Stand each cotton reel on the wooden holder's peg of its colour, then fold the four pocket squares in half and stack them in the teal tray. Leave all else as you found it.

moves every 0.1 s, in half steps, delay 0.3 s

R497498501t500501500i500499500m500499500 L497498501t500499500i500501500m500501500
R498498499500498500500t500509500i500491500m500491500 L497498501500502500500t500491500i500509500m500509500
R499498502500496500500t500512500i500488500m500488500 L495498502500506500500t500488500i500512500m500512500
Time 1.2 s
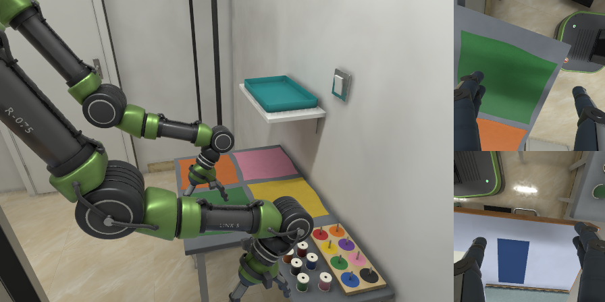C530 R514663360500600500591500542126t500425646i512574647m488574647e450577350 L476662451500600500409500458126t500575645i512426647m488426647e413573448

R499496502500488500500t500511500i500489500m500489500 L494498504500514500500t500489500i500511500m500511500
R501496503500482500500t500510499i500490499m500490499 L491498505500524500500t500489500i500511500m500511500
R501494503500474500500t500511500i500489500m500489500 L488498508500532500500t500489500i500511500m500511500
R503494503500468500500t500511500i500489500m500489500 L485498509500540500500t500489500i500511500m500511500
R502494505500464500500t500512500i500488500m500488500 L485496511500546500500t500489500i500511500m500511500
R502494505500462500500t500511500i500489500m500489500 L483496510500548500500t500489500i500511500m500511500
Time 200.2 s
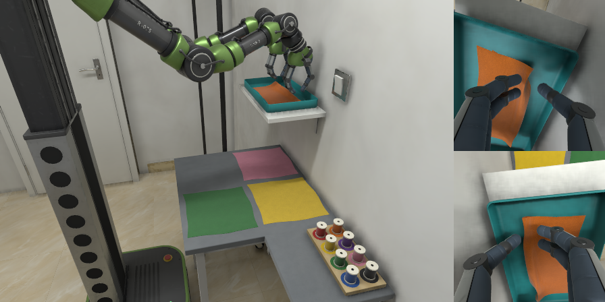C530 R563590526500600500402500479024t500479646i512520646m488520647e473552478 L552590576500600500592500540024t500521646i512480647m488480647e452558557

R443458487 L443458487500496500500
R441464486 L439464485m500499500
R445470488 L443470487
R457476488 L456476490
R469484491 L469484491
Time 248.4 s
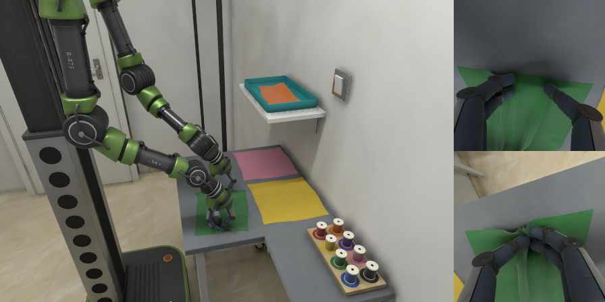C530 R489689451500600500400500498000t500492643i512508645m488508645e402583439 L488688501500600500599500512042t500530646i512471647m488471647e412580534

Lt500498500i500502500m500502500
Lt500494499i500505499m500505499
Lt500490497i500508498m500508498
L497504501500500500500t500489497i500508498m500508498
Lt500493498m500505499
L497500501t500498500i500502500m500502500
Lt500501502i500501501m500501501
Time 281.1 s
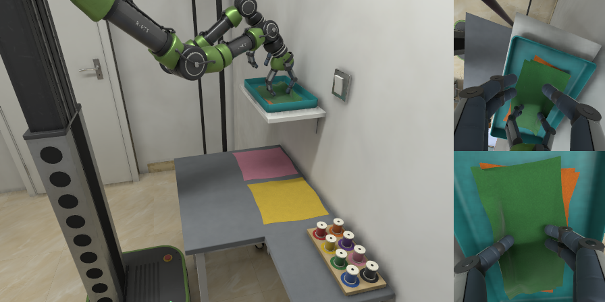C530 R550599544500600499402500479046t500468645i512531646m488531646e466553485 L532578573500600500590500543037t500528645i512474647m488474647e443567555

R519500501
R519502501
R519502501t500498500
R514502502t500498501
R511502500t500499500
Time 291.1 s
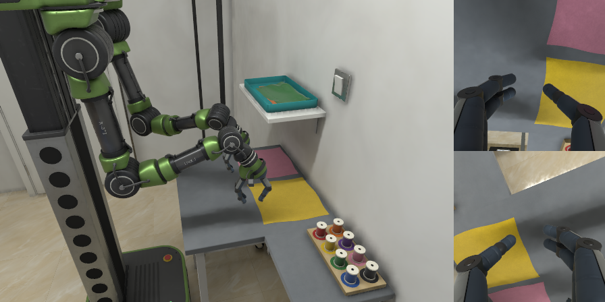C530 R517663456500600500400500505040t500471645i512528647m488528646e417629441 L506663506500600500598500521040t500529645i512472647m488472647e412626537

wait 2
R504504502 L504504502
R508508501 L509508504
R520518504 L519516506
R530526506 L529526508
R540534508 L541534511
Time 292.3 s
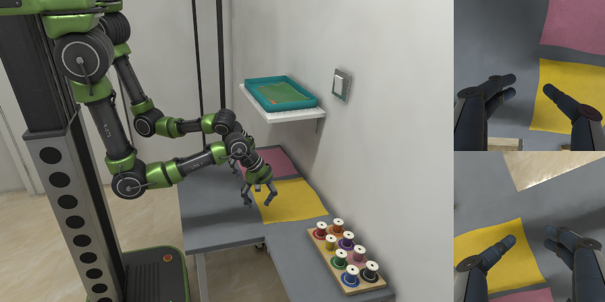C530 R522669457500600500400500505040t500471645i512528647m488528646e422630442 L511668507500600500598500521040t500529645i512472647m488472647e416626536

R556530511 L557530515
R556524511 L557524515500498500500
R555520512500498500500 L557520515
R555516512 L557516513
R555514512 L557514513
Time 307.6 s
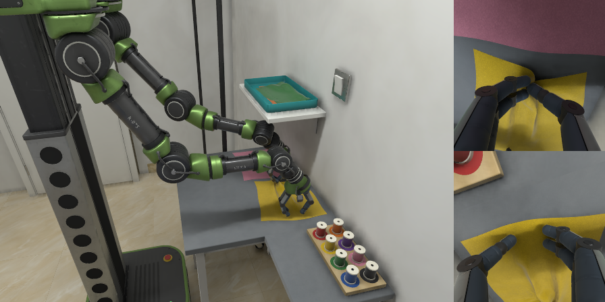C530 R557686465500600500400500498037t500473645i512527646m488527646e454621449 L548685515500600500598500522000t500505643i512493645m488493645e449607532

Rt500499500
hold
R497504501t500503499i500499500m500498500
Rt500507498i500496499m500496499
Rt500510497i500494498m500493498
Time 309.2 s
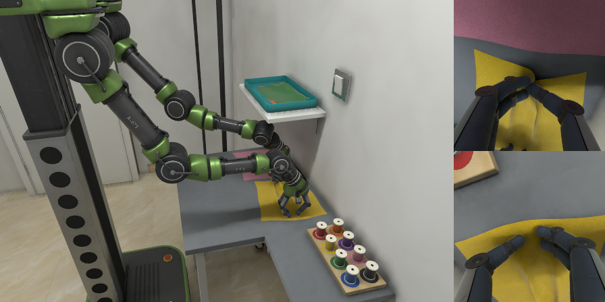C530 R556689466501600500400501498018t500485643i512519645m488522645e454621449 L548685515500600500598500522000t500505643i512493645m488493645e450606532

Rt500499501i500500501m500498501
Ri500502501m500500501
Rt500502499i500499500m500499500
Rt500507498i500496499m500496499
Rt500508497m500495499
Rm500496499
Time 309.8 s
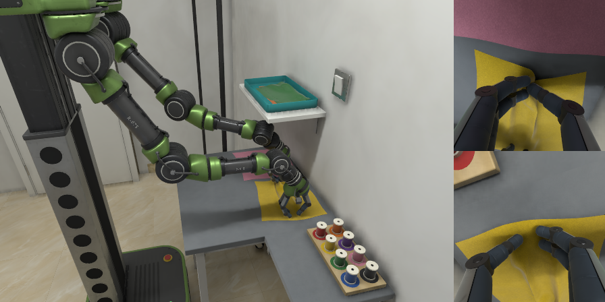C530 R556689466501600500400502498021t500482645i512518646m488521646e454621449 L548685515500600500598500522000t500505643i512493645m488493645e450606532

Rt500493502i500503502m500498501
Ri500504502
Rm500498502
Ri500503501m500497501
Ri500503501
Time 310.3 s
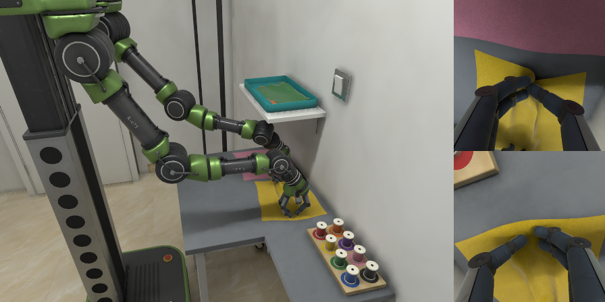C530 R556689466501600500400501498015t500486644i512516646m488520646e454621449 L548685515500600500598500522000t500505643i512493645m488493645e450606532

Ri500501500m500497500
R498506499497500501500t500502499i500498499m500497499
R500506500t500505498i500496498m500494498
Rt500509497i500493498m500492497
R500504500499500502500t500509497i500493498m500491497
R500504500m500491498
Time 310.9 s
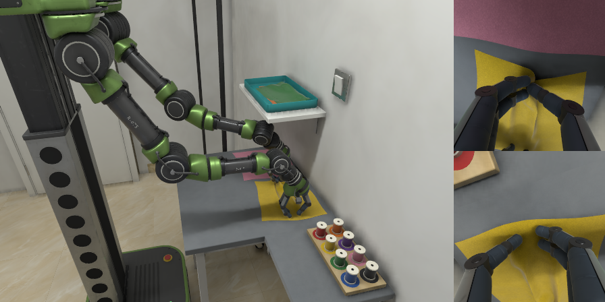C530 R556688466501600500400501498020t500481645i512517646m488520647e454621449 L548685515500600500598500522000t500505643i512493645m488493645e450606532

Rt500496502i500503501m500501501
Rt500499502i500500501m500500501
Rt500503500i500497500m500497500
Rt500505498m500495499
Rt500506498i500495499m500494499
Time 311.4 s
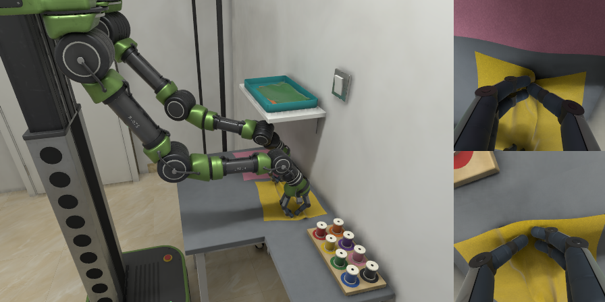C530 R557689466500600500400500498008t500488643i512512644m488515645e455620449 L548685515500600500598500522000t500505643i512493645m488493645e450606532

Rt500503499
Rt500492504i500505502m500501502
Rt500491504
Ri500506502m500502502
Rt500495502i500504502m500502503
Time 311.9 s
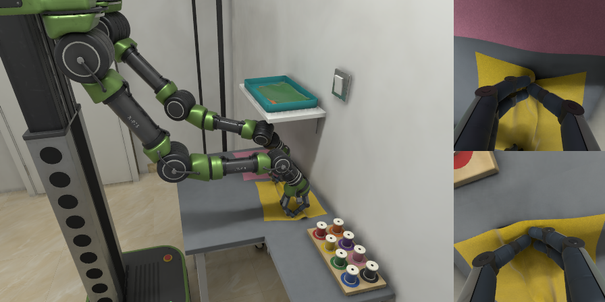C530 R556689466500600500400500498000t500494642i512507644m488513645e455620449 L548685515500600500598500522000t500505643i512493645m488493645e450606532

Rt500496501i500504501
Rt500495501i500504501m500502502
R498502499i500504501
R499496497t500496501i500501500m500503501
R501488498t500493501i500504500m500507501
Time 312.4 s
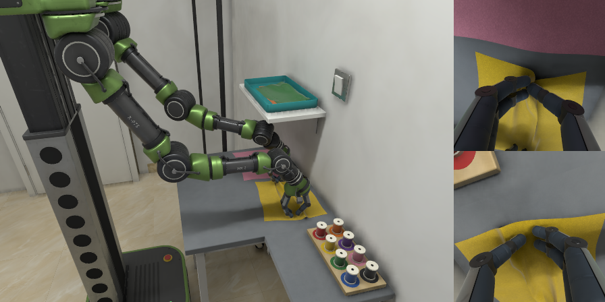C530 R557688466500600500400500498011t500486645i512513646m488513647e455620449 L548685515500600500598500522000t500505643i512493645m488493645e450606532

R504480500t500496501i500501500m500505501
R510476502t500492500i500506500m500509500
R516476504t500497499m500504499
R516486504
R514494504t500501500m500500499
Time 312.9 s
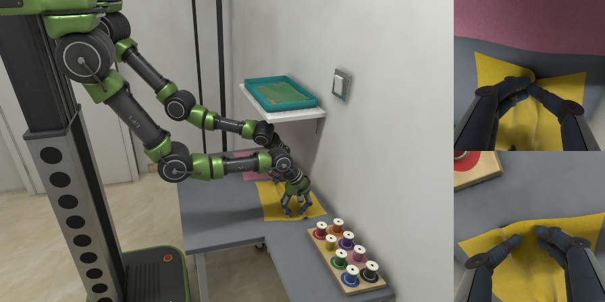C530 R557687466500600500400500498021t500479646i512517647m488518648e455620449 L548685515500600500598500522000t500505643i512493645m488493645e450606532

R510504502t500501500
R506510502
R500514500
R497514501
R497514501
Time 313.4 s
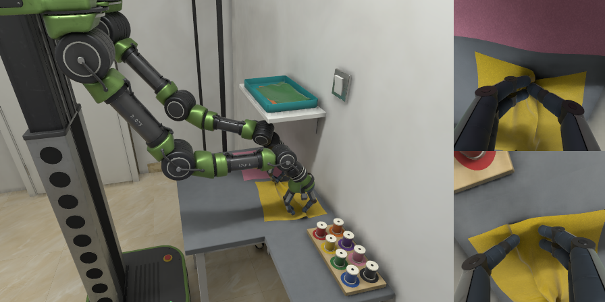C530 R560685466500600500400500498027t500477646i512521647m488521647e458619449 L548685515500600500598500522000t500505643i512493645m488493645e449607532

R499514502
hold
R497506501t500499500
hold
Rt500498501
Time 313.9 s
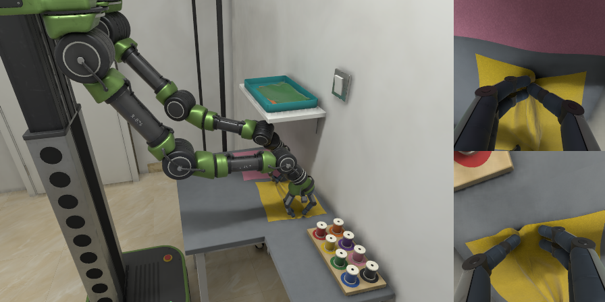C530 R561688466500600500400500498026t500478645i512521647m488521647e459618450 L548685515500600500598500522000t500505643i512493645m488493645e449606532

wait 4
R497504501t500501500i500499500m500499500
R499504502t500505499i500496499m500496499
Rt500509497i500493498m500493498
R499504502t500510497i500491498m500492498
R501502503t500508497i500491498m500494498
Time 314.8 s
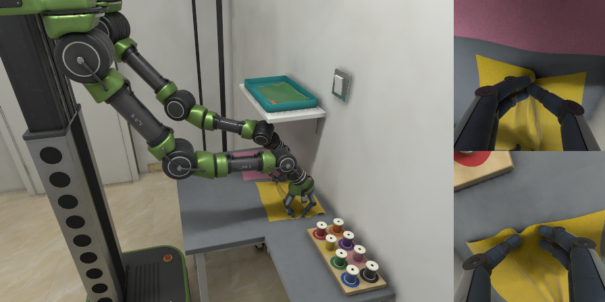C530 R561688466500600500400500498026t500478645i512522647m488521646e459618450 L548685515500600500598500522000t500505643i512493645m488493645e450606532

Rt500505498m500495499
R501502503t500504499i500493498
Ri500494499m500497500
hold
Rt500500501i500497500
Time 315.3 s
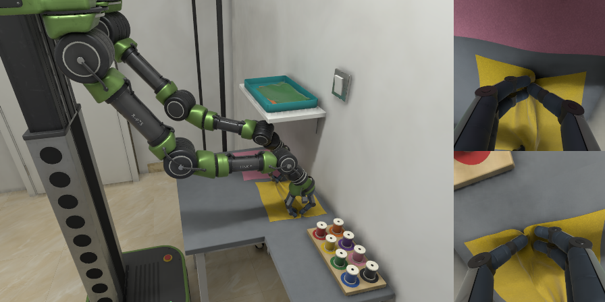C530 R561689467499600500400499498007t500489642i512515645m488512644e460618450 L548685515500600500598500522000t500505643i512493645m488493645e450606532

Rt500498502i500498501m500501501
Rt500497502i500500501m500502501
Rt500497502
Rt500497502m500502501
hold
Rt500497501i500500501
hold
R499502502t500496501i500501501m500501501
Rt500501502i500497501m500497501
R501504503
R501504503i500496500m500496500
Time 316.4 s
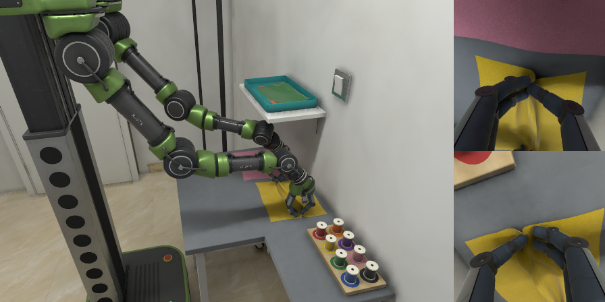C530 R561689467500600500400500498007t500489644i512513646m488513646e460618450 L548685515500600500598500522000t500505643i512493645m488493645e450606532

Rt500505500i500499500m500495500
Rt500505500m500495500
Rt500505500m500495500
Rt500506499m500499499
Rt500504499i500497499m500496499
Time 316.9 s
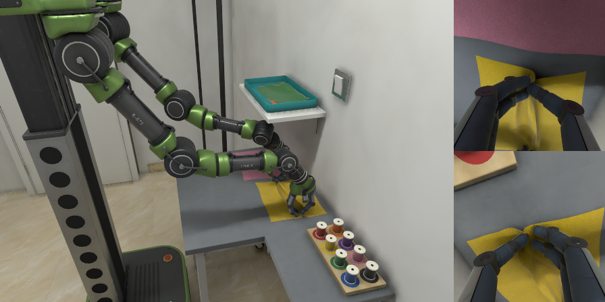C530 R562688467500600499400500498004t500491646i512515647m488509647e461617450 L548685515500600500598500522000t500505643i512493645m488493645e450606532

Rt500507496i500493498m500492497
Rt500510495i500491497m500489496
Rt500511495i500492497m500488496
Rt500511495
R497506501
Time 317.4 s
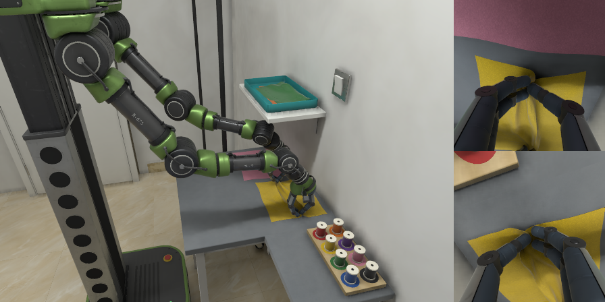C530 R562688467500600500400500498000t500494645i512511646m488510647e461617450 L548685515500600500598500522000t500505643i512493645m488493645e450606532

hold
R497504501
hold
R497502501
R497500501
hold
R497498501
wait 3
R497494501
R497488501
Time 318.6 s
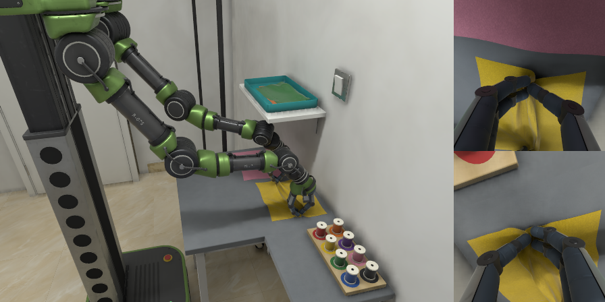C530 R562688467500600500400500498000t500494645i512510646m488509647e461617450 L548685515500600500598500522000t500505643i512493645m488493645e450606532

R497480501
R497478501
R497478501
R497480501i500497499
hold
hold
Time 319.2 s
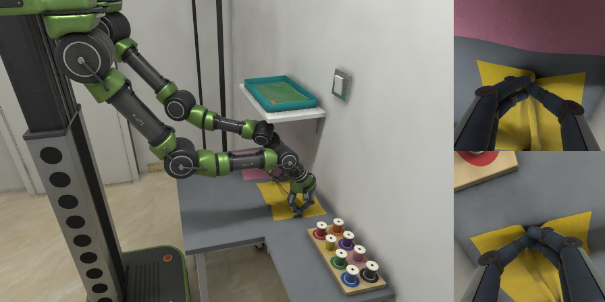C530 R562686467500600500400500498000t500496644i512506645m488508647e460618450 L548685515500600500598500522000t500505643i512493645m488493645e449607532

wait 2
R496496500 L496498500
R492496499 L493496501
R484494497500502500500 L487494499
R478494495 L481492499
R472494495 L476490496
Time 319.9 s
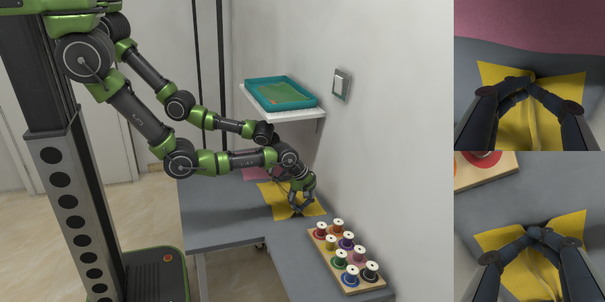C530 R562684467500600500400500498000t500496644i512506645m488508647e459618450 L548685515500600500598500522000t500505643i512493645m488493645e449607532

R466494492500502500500 L472488495
R464494493 L469490496
R462492493500502500500 L467490495
R456492492 L464490493
R452492491500502500500 L458490491
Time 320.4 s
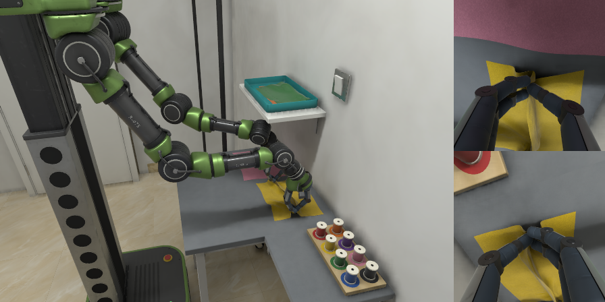C530 R558683466500600500400500499000t500496644i512506645m488508647e455620449 L545684515500600500598500522000t500505643i512493645m488493645e446610533

R446492488 L454490491
R444492489500502500500 L452490491
R444488489 L451488492
R446486490500502500500 L451486492
R447482491 L451482492
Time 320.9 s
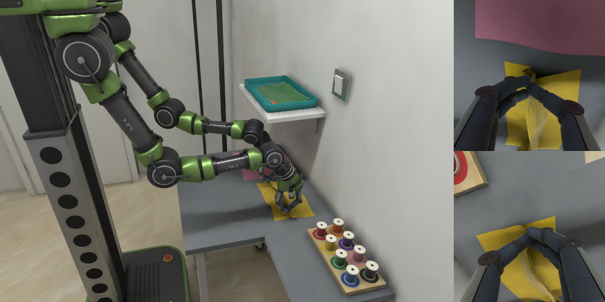C530 R549682464500600500400500500000t500496644i512506645m488508647e447624447 L537682513500600500598500522000t500505643i512493645m488493645e438615533

R450478490499502502500 L452476491
R454470491 L454470491
R457464493500502500500 L456464492
R457462493500502500500 L460460492
R459458494 L460460492
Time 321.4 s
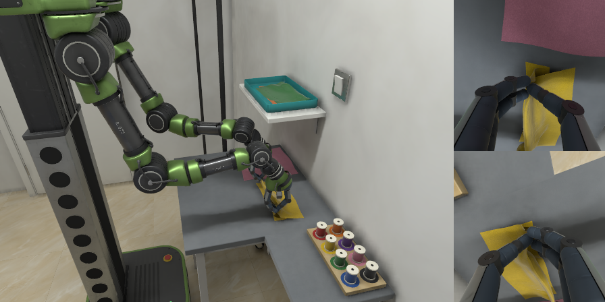C530 R539679462500600500400500501000t500496644i512506645m488508647e437627445 L528679511500600500598500522000t500505643i512493645m488493645e429620535

R462458493500502500500 L462458493
R464456493 L463458495
R466454494 L467454497
R469452496 L469452496
R470450498 L471450497
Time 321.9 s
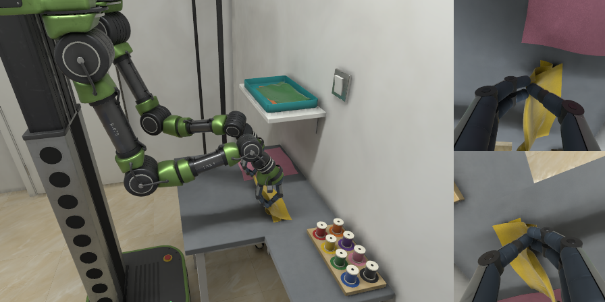C530 R531671460500600500400500503000t500496644i512506645m488508647e430629444 L520671509500600500598500522000t500505643i512493645m488493645e423623535

R472450499497502501500 L473450497
R474448500 L475450498
R477448499 L477450499
R478452500500500500500 L478452500
R480456500 L480456500
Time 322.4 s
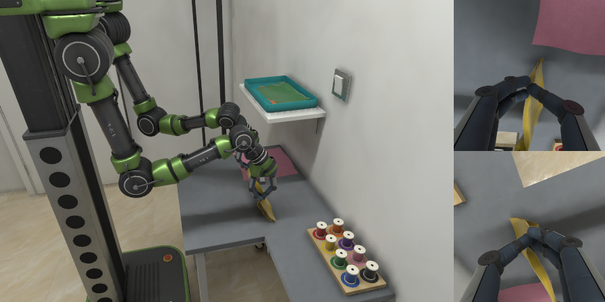C530 R525662459500600500400500503000t500496644i512506645m488508647e426630443 L515662508500600500598500522000t500505643i512493645m488493645e419625536

R485466500 L482466501
R488476502 L487476501
R493486501
L496492500
hold
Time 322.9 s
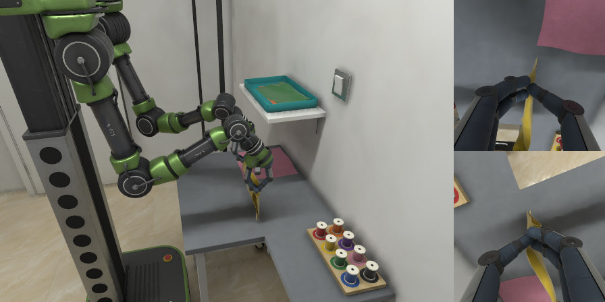C530 R522654459500600500400500504000t500496644i512506645m488508647e426630443 L511654508500600500598500522000t500505643i512493645m488493645e418625536

hold
hold
hold
hold
hold
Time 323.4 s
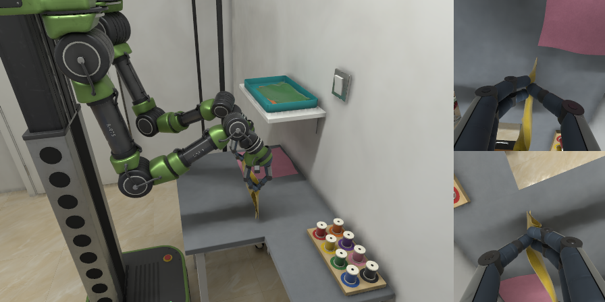C530 R521653459500600500400500504000t500496644i512506645m488508647e426630443 L511653508500600500598500522000t500505643i512493645m488493645e418625536

hold
hold
R495496507 L497496507
R494492515500498500500 L494492515
R490484528500496500500 L488486528500498500500
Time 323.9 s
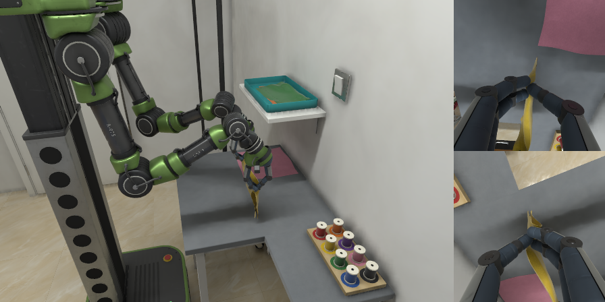C530 R521653459500600500400500504000t500496644i512506645m488508647e426630443 L511653508500600500598500522000t500505643i512493645m488493645e418625536

R484476543500492500500 L484478543500496500500
R480470557500490500500 L480472559500494500500
R478466569500490500500 L478466569500492500500
R475464574500490500500 L475464574500490500500
R474462578500488500500 L475462576500490500500
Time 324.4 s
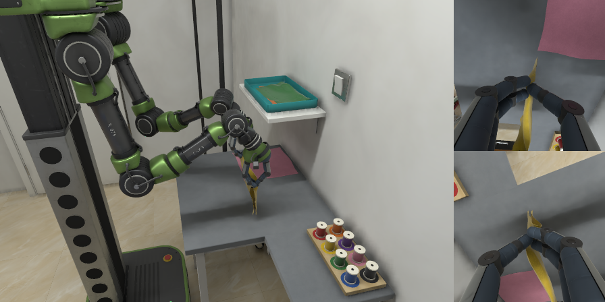C530 R520651463500600500400500502000t500496644i512506645m488508647e426630444 L510651512500600500597500523000t500505643i512493645m488493645e417626537

R474462578500488500500 L474462578500490500500
R474464578500488500500 L474464578500492500500
R476466579502488501500 L474466578500492500500i500504499
R476466579502490501500 L476466579500490500500
R477468579502490501500 L475468581502488501500
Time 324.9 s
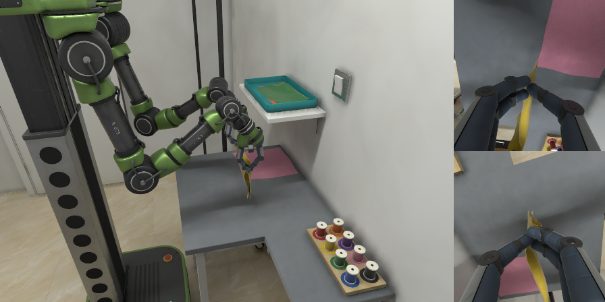C530 R516644478500600499400500493000t500496644i512506645m488508647e428629447 L505644527500600500596500529000t500505643i512493645m488493645e414627541

R477470581500492500500 L475470581502488501500m500506498
R477472581500492500500 L475472581502488501500
R477472581500492500500 L477472581500488500500i500504498
R477472581502492501500 L477472581500488500500t500494498
R477474579502492501500 L477474579500488500500
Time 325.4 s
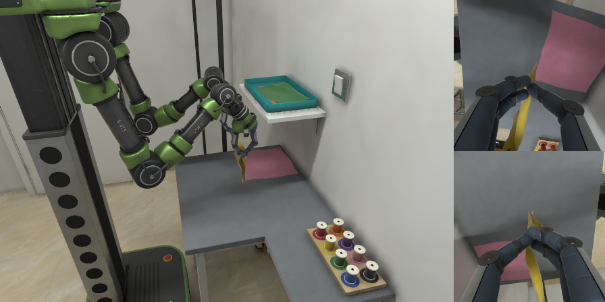C530 R511638494500600499401500487000t500496644i512506645m488508647e432628452 L500637542500600500593500536000t500506643i512493645m488493645e412628545

R479474576502492501500 L480474574502488501500
R480478568500492500500 L481478566502490501500i500505498
R485482552 L485482550502492501500
R488488534500496500500 L489488537500494500500
R492492518 L491492520
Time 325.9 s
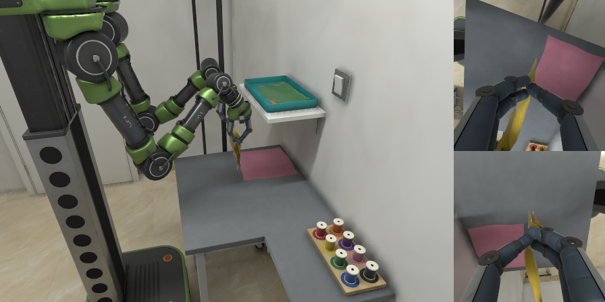C530 R508633508500600500402500482000t500496644i512506645m488508647e435626459 L497633557500600499591501542000t500505643i512493645m488493645e411628549

hold
hold
hold
hold
hold
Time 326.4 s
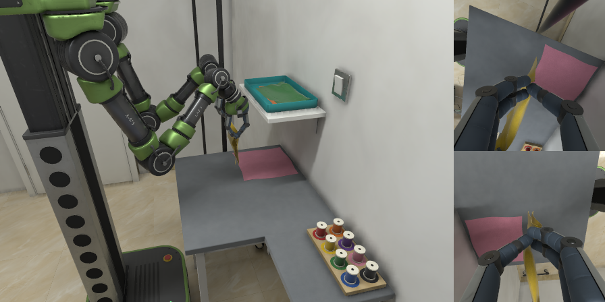C530 R506631515500600500402499479000t500496644i512506645m488508647e437625463 L495631564500600499589501546000t500505643i512493645m488493646e411628550

hold
R499498497 L500498496
hold
hold
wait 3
R499494497 L498494499
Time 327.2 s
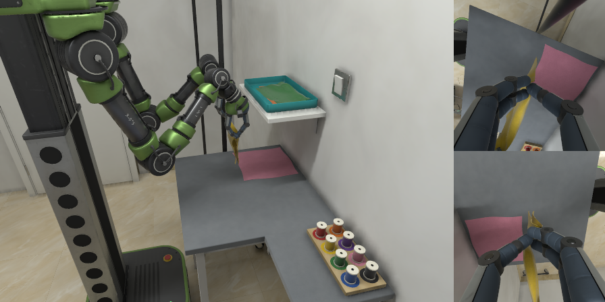C530 R506631515499600500402499479000t500496644i512506645m488508647e437625463 L495631564500600499589501546000t500505643i512493645m488493646e412628550

R499482497e502484501 L498482499e500484500
R499468497e500468500 L498468499e500468500
R498452499e500452500 L498452499e500452500
R498440499e501444503 L496440498e502444501
R498432499e505440504 L496432498e506440500
R498430499e505438504 L498430499e508440501
R498434499e503440503 L498434499e506440500
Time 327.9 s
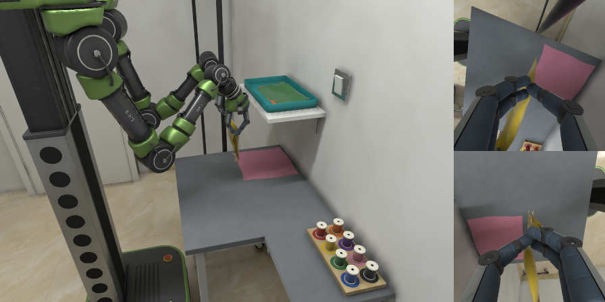C530 R506627515499600500402499479000t500496644i512506645m488508647e437621463 L495627564500600499589501546000t500505643i512493645m488493646e412624550

R498438499e501440503 L498438499e504440500
R498440499e502440501 L498438499e502440501
R496438498e500440500 L499438497e502440501
R496438498e500440500 L499438497e502440501
R497438497e500440500 L497440497e500440500
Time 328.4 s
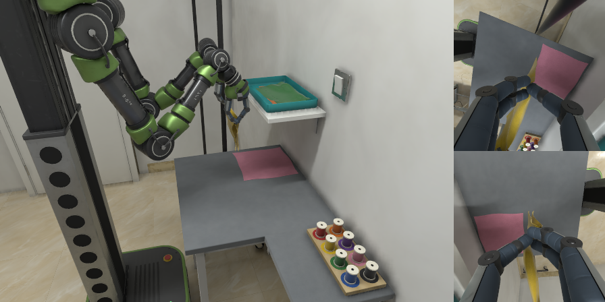C530 R506614515499600500402499479000t500496644i512506645m488508647e438609464 L495614564500600499589501546000t500505643i512493645m488493646e413613550

R499440497e500440500 L496440498e500440500
R499442497e500440500 L498442499e500440500
R498440499e500440500 L498440499e500440500
R498440499e500440500 L498440499e500440500
R498440499e500440500 L498440499e500440500
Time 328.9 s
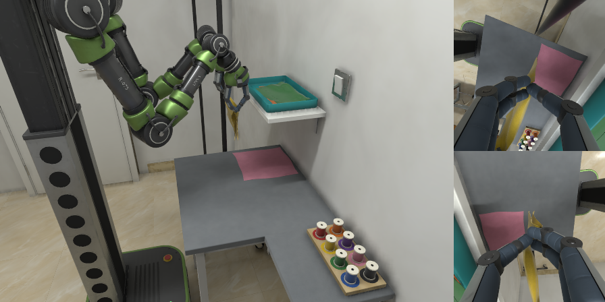C530 R506602515499600500402499479000t500496644i512506645m488508647e438598464 L495602564500600499589501546000t500505643i512493645m488493646e413601550

R498438499e502440501 L496438498e502440501
R498442499e500442500 L496442498e500442500
R496450498e497444497 L496450498e496444500
R496464498e495454496 L499464497e494454500
L499478497
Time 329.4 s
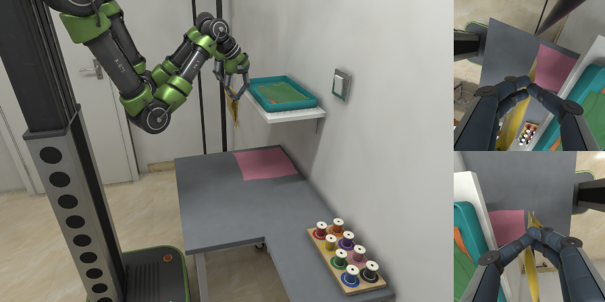C530 R506591515500600500402499479000t500496644i512506645m488508647e438586464 L495591564500600499589501546000t500505643i512493645m488493646e413589550

hold
hold
R501496498
hold
hold
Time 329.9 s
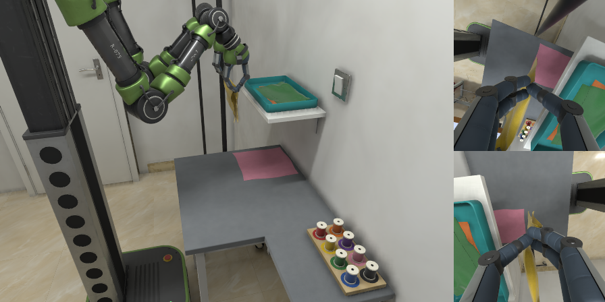C530 R506585515499600500402499479000t500496644i512506645m488508647e437578463 L495584564499600499589501546000t500505643i512493645m488493646e411581550

hold
R496498498
hold
R498496499 L500496500
R503492499 L502494501
R510484502 L510486502
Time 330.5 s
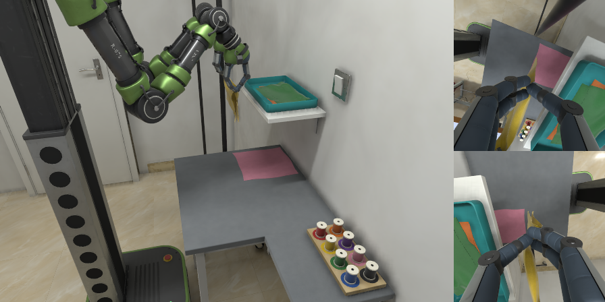C530 R506584515499600500402499479000t500496644i512506645m488508647e437578463 L495584564500600499589501546000t500505643i512493645m488493646e412581550

R518476503 L518476503
R528466505 L530466506501502498500
R534460506 L538458507
R541452506501500498500 L542454509
R543450507 L544452508502502501500
